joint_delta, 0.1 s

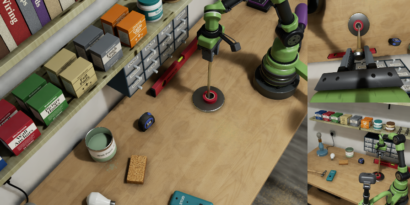R joints 19 18 99 -21 74 -153, 277 -95 266, 0 0 -100, 92 40 0, 29. Camera 857 602 1179, -26 -55 -79, -84 53 -9

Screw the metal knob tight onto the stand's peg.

R500500501501499660495
